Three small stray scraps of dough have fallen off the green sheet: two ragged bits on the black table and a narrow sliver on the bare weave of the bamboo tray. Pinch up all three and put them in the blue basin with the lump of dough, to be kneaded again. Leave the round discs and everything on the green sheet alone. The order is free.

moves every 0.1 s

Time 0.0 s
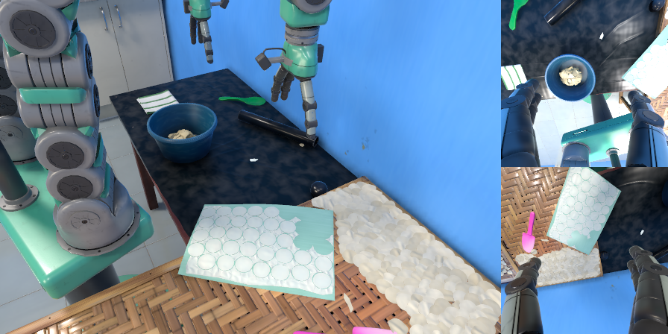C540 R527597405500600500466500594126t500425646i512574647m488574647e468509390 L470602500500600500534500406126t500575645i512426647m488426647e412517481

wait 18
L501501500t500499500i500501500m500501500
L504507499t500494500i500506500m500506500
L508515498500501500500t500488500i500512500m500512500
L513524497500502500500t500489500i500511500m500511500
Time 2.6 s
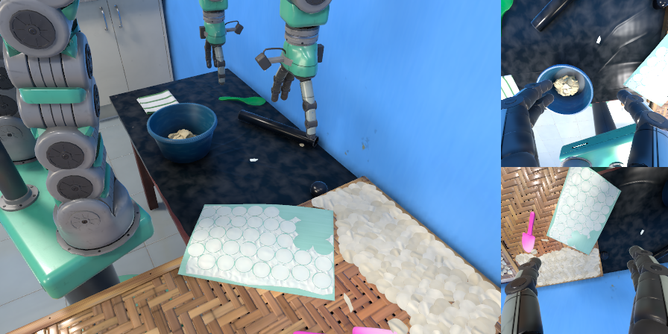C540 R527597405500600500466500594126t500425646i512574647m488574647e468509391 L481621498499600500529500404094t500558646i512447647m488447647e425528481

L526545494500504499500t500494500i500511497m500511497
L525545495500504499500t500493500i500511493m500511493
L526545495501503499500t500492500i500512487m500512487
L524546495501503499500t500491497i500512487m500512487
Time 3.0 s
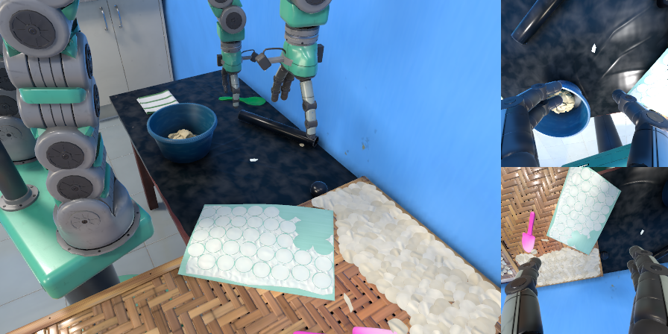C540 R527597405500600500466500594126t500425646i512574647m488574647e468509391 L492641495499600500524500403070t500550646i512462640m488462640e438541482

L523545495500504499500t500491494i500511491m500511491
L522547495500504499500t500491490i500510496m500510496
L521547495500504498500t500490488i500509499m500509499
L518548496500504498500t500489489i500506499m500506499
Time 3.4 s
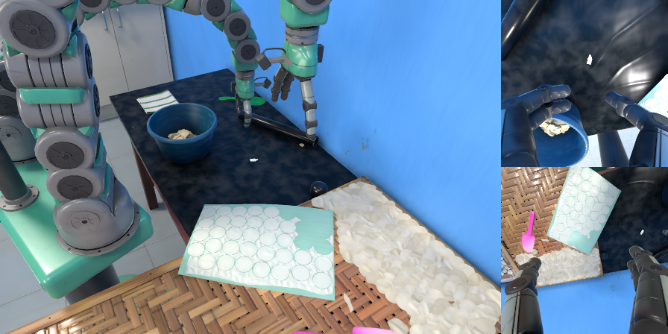C540 R527597405500600500466500594126t500425646i512574647m488574647e468509391 L501661493499600500518500402044t500537636i512475631m488475631e450557482

L517548497500503499500t500491494i500505500m500505500
L514545498500503499500t500493497
L510542498500503499500t500495499
L507535499500503498500t500495500
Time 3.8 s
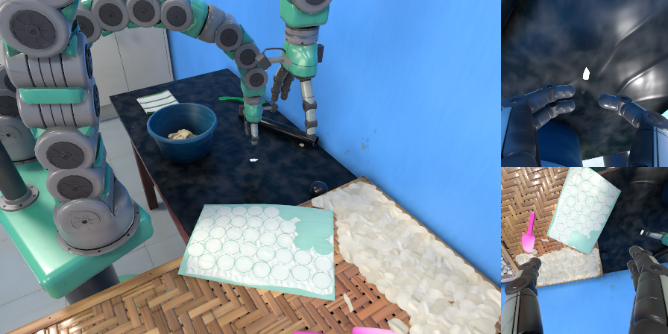C540 R527597405500600500466500594126t500425646i512574647m488574647e468509390 L506678492499600500514500401031t500527629i512480631m488480631e458572482

L504529499t500498500
L502521500501501499500t500497499i500502499m500502499
L501514500t500498500i500501500m500501500
L500507500
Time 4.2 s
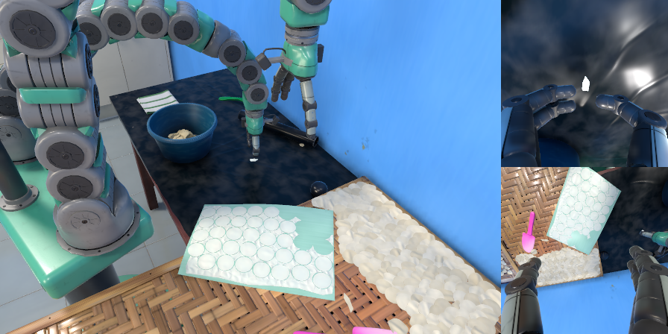C540 R527597405500600500466500594126t500425646i512574647m488574647e468509390 L508690492500600500512500401025t500523629i512481630m488481630e461579482

Lt500497499i500502499m500502499
Lt500499500i500500499m500500499
Lt500498501i500499500m500499500
L501501500t500499501
L501506499
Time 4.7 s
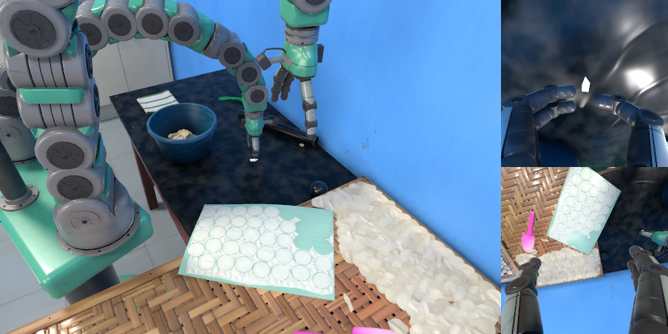C540 R527597405500600500466500594126t500425646i512574647m488574647e468509390 L508691492500600500512500401023t500521630i512481630m488481630e461579482

L501511499499501500500
L501515499
L500517499
L500516499
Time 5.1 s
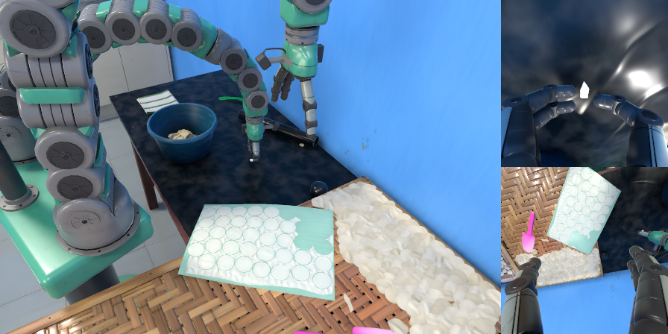C540 R527597405500600500466500594126t500425646i512574647m488574647e468509390 L508696492500600499511499401023t500520630i512481630m488481630e463584483

L500513500
L500509500
L499506500
L499503500
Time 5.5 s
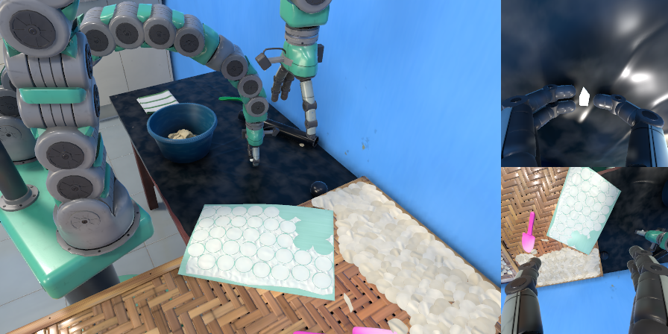C540 R527597405500600500466500594126t500425646i512574647m488574647e468509390 L508701491500600499511500401023t500520629i512481630m488481630e464587483

hold
hold
Lt500495500i500504500m500504500
hold
Li500504501m500504501
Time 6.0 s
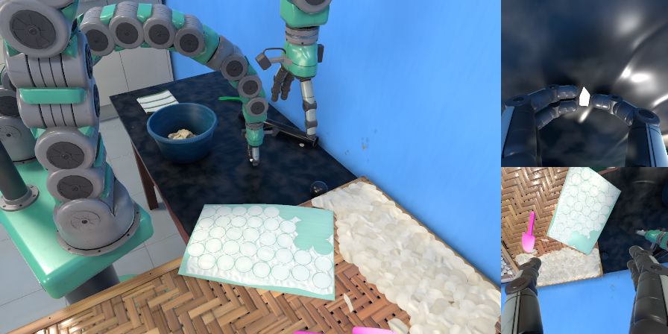C540 R527597405500600500466500594126t500425646i512574647m488574647e468509390 L508701492500600500511500401016t500517629i512483630m488483630e463587483

Lt500497501i500504501m500504501
Li500504501m500504501
L500502499t500497500i500505500m500505500
Lt500497500i500505500m500505500
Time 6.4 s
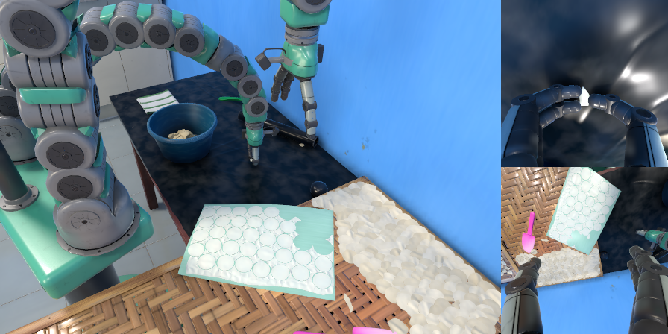C540 R527597405500600500466500594126t500425646i512574647m488574647e468509390 L508701491500600500511500401007t500513629i512489630m488489630e463587483

Lt500497500i500505500m500505500
Lt500497501i500504501m500504501
Lt500497501i500504501m500504501
Lt500496501i500504501m500504501
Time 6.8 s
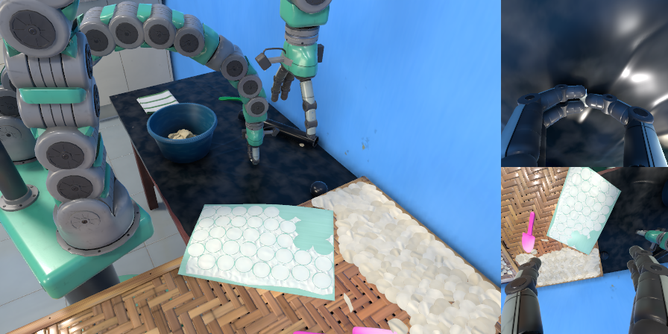C540 R527597405500600500466500594126t500425646i512574647m488574647e468509390 L508701491500600500511500401000t500509629i512494630m488494630e464587483

Lt500496500i500505500m500505500
Lt500496500i500505500m500505500
Lt500496500
Lt500499499i500501499m500501499
Lt500497497i500503498m500503498
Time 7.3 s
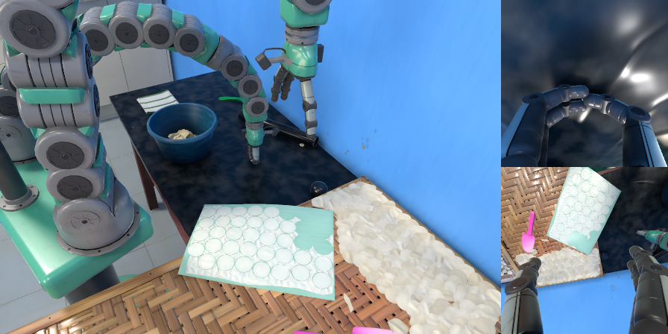C540 R527597405500600500466500594126t500425646i512574647m488574647e468509390 L508701491500600500511500401000t500507630i512497631m488496631e463587483

Lt500495496i500504497m500505497
Lt500494497
L499499500i500504498
L499495500
L500489500
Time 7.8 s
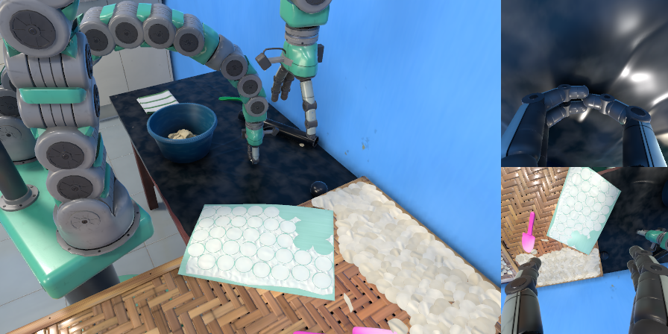C540 R527597405500600500466500594126t500425646i512574647m488574647e468509390 L508701491500600499511499401000t500507629i512497630m488497630e463586483

L500484500
L500478500
L500471500
L501466500
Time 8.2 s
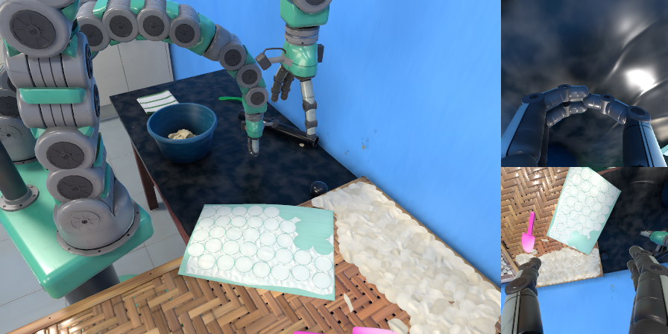C540 R527597405500600500466500594126t500425646i512574647m488574647e468509390 L508691491500600500511500401000t500507629i512497630m488497631e461579482

L501465500
L500473500
L499488500
hold
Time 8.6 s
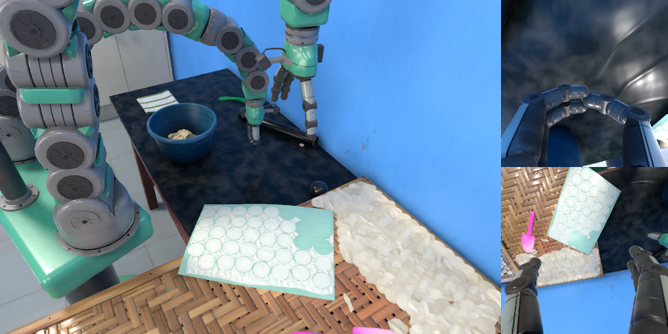C540 R527597405500600500466500594126t500425646i512574647m488574647e468509390 L508680491500600500511500401000t500507629i512497630m488497631e458572482

hold
hold
hold
L497494501
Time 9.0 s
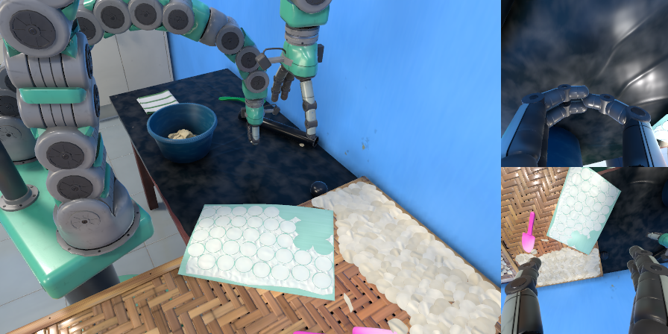C540 R527597405500600500466500594126t500425646i512574647m488574647e468509390 L508680491500600499511500401000t500507629i512497630m488497631e458572482

L492486502
L486477504
L482471505
L476466507
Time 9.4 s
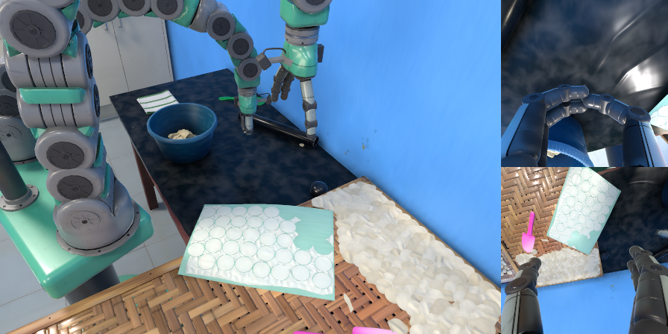C540 R527597405500600500466500594126t500425646i512574647m488574647e468509390 L501670493501600500511500401000t500507629i512497630m488497631e453563482

L468467509
L462472511
L458481513e467472510
L454489514500500501500
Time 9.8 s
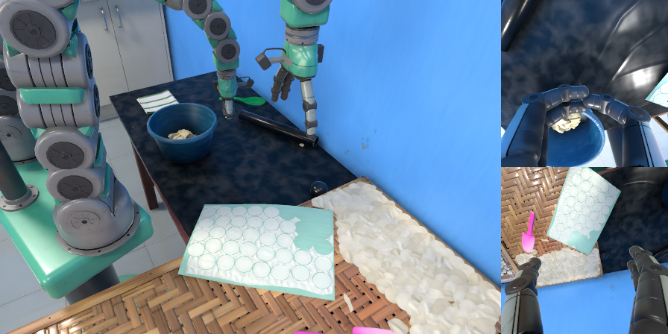C540 R527597405500600500466500594126t500425646i512574647m488574647e468509390 L487660498501600500511500401000t500507629i512497630m488497631e439549485

L452496513
L452497515
L451501514
L452501514
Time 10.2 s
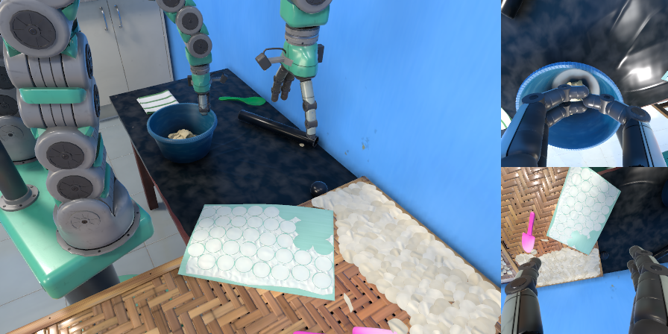C540 R527597405500600500466500594126t500425646i512574647m488574647e468509390 L464659504501600500511500401000t500507629i512497630m488497631e425542490

L453505515
L456515513
L465524511
L475533507
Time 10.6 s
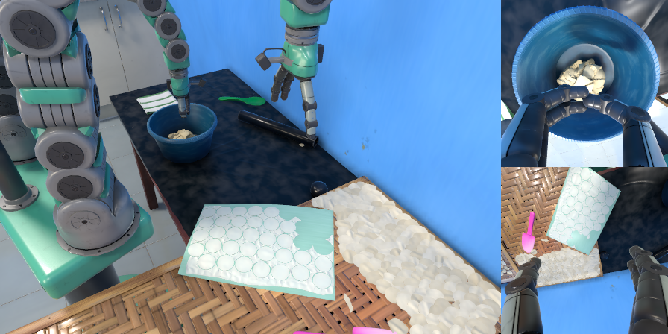C540 R527597405500600500466500594126t500425646i512574647m488574647e468509390 L447666510501600500511499401000t500507629i512497630m488497631e415542496

L487535504501500500500
L493533501
L498526501
L500519501
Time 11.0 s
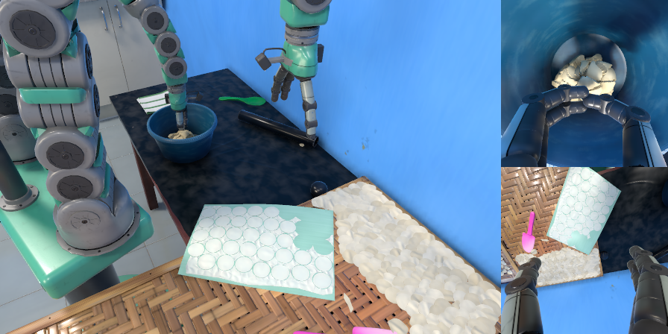C540 R527597405500600500466500594126t500425646i512574647m488574647e468509390 L444678510500600500511500401000t500507629i512497630m488497631e419551499

L500514500
L500507500
L500502500
L500500500
hold
Lt500496497i500504498m500504498
L500498500t500503502i500495503m500495503
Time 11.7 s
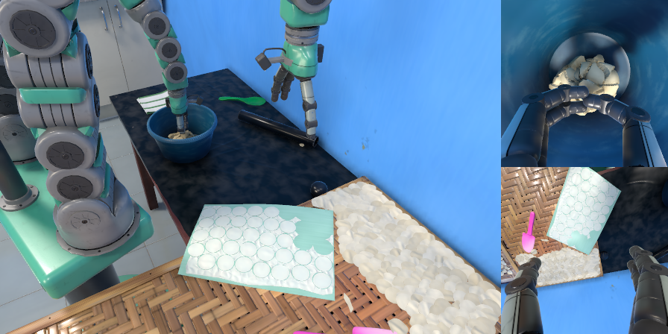C540 R527597405500600500466500594126t500425646i512574647m488574647e468509390 L444682510500600500511500401000t500507629i512497630m488497631e421554500

L500495500t500520510i500477510m500477510
L500491500t500531512i500466511m500465511
L500487500t500530508i500468508m500469508
L500481500t500518503m500481503
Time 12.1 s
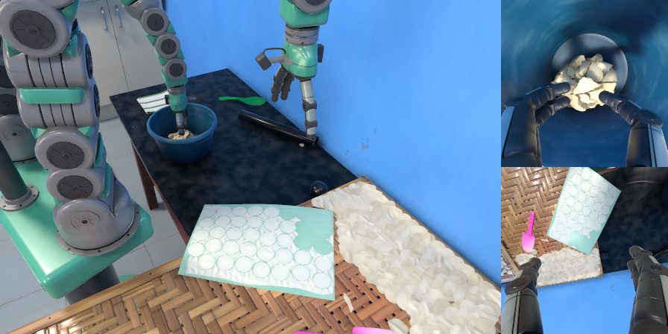C540 R527597405500600500466500594126t500425646i512574647m488574647e468509390 L444679510500600500511500401040t500529640i512473641m488472641e419551499

L501475500
L502465500
L504458500e482472492
L516459499504503500500t500501500e492475481
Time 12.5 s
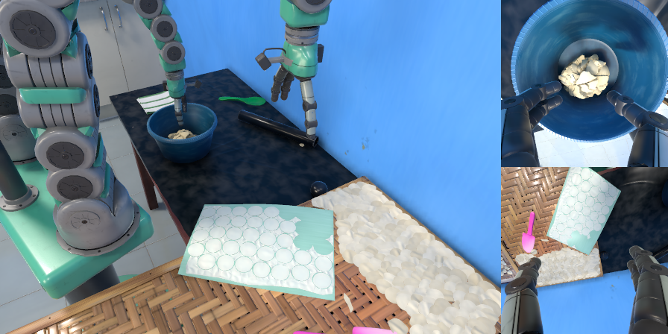C540 R527597405500600500466500594126t500425646i512574647m488574647e468509390 L445664510501600501511501401065t500541641i512459642m488459643e413541496

L528468497509507499500e507484469
L541483496511508498500
L548498496512508498500
L550508495512508497500
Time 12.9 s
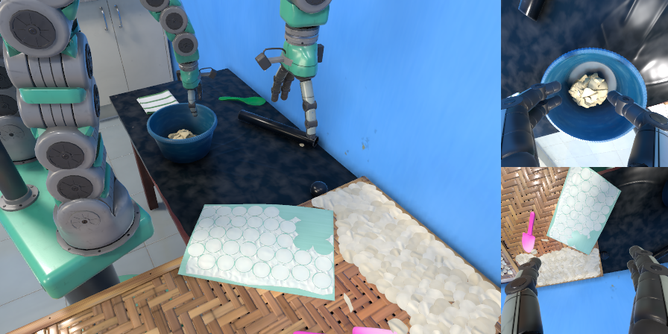C540 R527597405500600500466500594126t500425646i512574647m488574647e468509391 L459655509504599513502513401066t500542642i512459642m488459643e420539482

L550512495512508497500
L551512496512509497500
L550513496512509496500
L551513496511508496500
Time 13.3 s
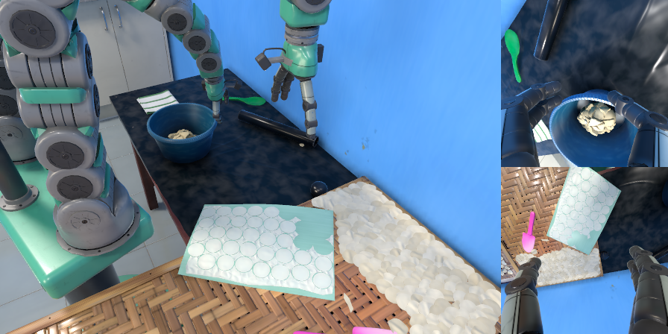C540 R527597405500600500466500594126t500425646i512574647m488574647e468509391 L480660508509595529490530405066t500542642i512459642m488459643e435549468

L551512496511508496500
L550513497512509496500
L550512497512509496500
L550513496512509496500
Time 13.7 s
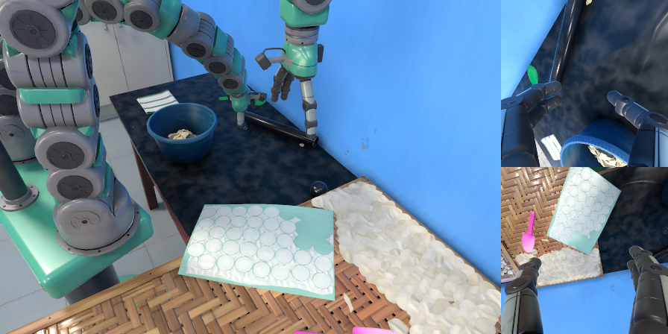C540 R527597405500600500466500594126t500425646i512574647m488574647e468509391 L505665506519588544480548414066t500542642i512459642m488459643e446563459

L550514497512509496500
L550513497512509497500
L550514497511508496500e519541505
L549516498511508496500e522539506
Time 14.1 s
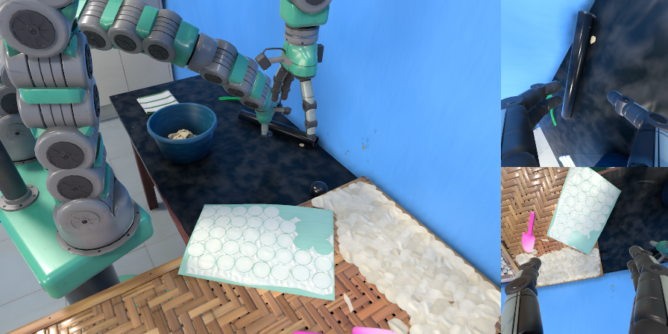C540 R527597405500600500466500594126t500425646i512574647m488574647e468509390 L526670504528578556472562427066t500542642i512459642m488459643e455580458

L548517501512509496500e524540506
L541523507512509497500e519545510
L533526511510508497500
L524526514508506497500
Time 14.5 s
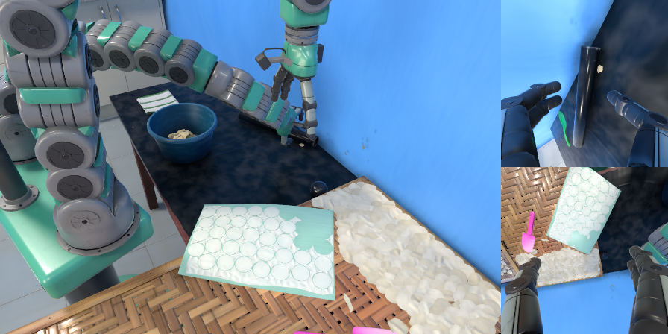C540 R527597406500600500466500594126t500425646i512574647m488574647e468509391 L544678506537568564467574441066t500542642i512459642m488459643e464599462

L517523514507506497500
L510520513505504498500
L506513510
L502508506
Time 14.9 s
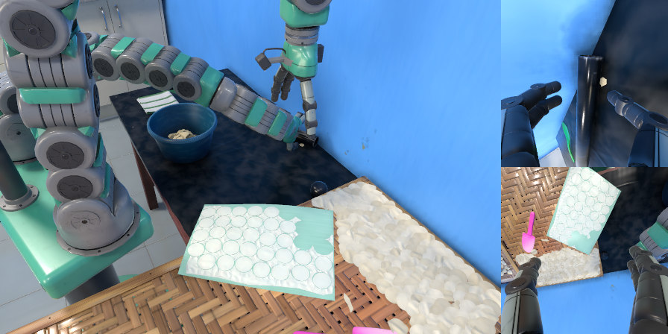C540 R527597405500600500466500594126t500425646i512574647m488574647e468509390 L550686511542562566466578448066t500542642i512459642m488459643e466611467

L500503504
hold
hold
Rt500503500i500498500m500498500 L506502505
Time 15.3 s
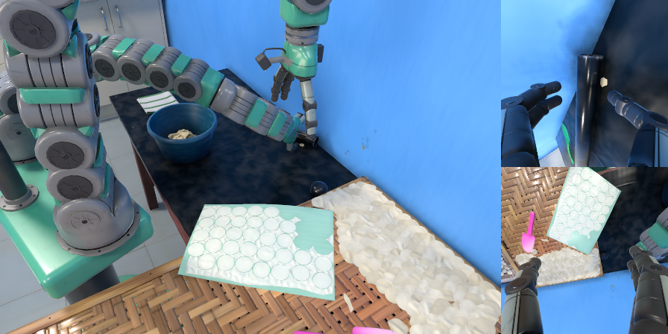C540 R527597405500600500466500594126t500425646i512574647m488574647e468509390 L550687512542562566466579448066t500542642i512459642m488459643e466611468

Rt500508500i500492500m500492500 L511505509
Rt500512500i500488500m500488500 L511506510500500499500
Rt500511500i500489500m500489500 L509505508
Rt500508499i500490499m500490499 L505503506
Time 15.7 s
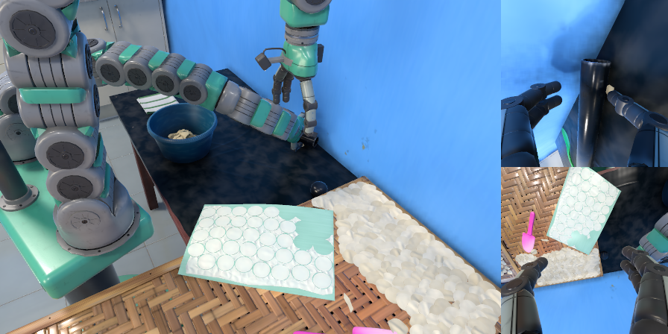C540 R527597405500600500466500594108t500437646i512562647m488562647e468509390 L555689515543562566467579448066t500542642i512459642m488459643e468617471

Rt500506500i500489500m500489500 L502502503
Rt500505500i500489500m500489500 L500503501
Rt500506500i500488500m500488500 L500504499
Rt500507499i500489495m500489495 L498503497
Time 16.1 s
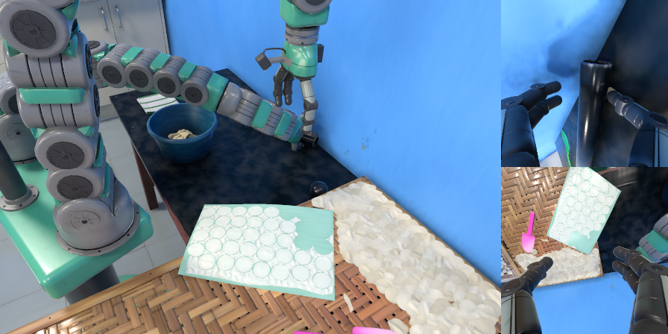C540 R527597405500600500466500594087t500444646i512548647m488548647e468509390 L555690516543562566467579448065t500541641i512459642m488459643e469618472

R501501499500501500500t500508500i500489491m500489491 L496502494
R503506495500504500500t500508500i500488485m500488485 L494501490
R506513490500508500500t500509496i500489488m500489488 L492500487t500503500
R510520484500512500500t500509492i500489493m500489493 L490500485t500504500
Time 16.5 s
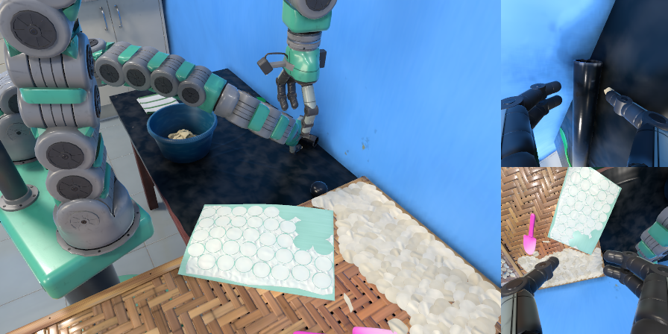C540 R528599404500600500469500595064t500453645i512534635m488534635e470510390 L553690513543562566467579448064t500540641i512459642m488459643e467617469

R514525480500516500500t500509489i500490498m500490498 L488501482
R516528477500519500500t500512488i500489500m500489500 L487502481
R516529476500519499500t500510492i500495500m500495500 L487502480t500503501
R515529476500519499500t500508496i500495500m500495500 L488501481
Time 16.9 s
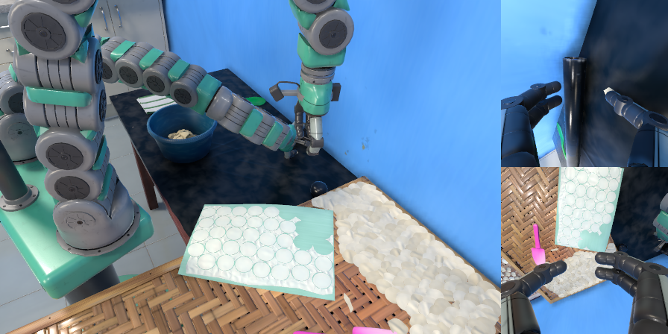C540 R534612394499600500497500600035t500469631i512521631m488521631e478515386 L547690504543561566467579448063t500539641i512459642m488459643e464614464

R516529476500519499500t500506499 L489500482t500506501
R516529476500519500500t500505500 L491500484
R516529476499519500500t500507500 L492501486t500507500e496495487
R516529477499519499500t500506500 L493502489
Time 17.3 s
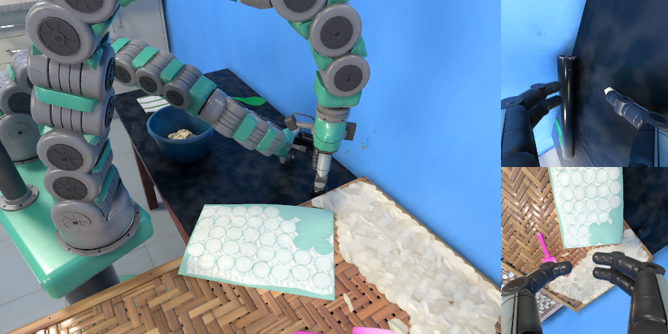C540 R541624383499600500525500597025t500476630i512518631m488518631e488522382 L543690498543561566467579448065t500541641i512459642m488459643e461611458

R516529477500519499500t500505500 L495501491
R515530477500519499500t500501498i500498499m500498499 L497497495t500507501
R515530476499519499500t500501500i500499500m500499500 L499494498499500501500
R515529476499519499500t500501500 L499494501495500504500
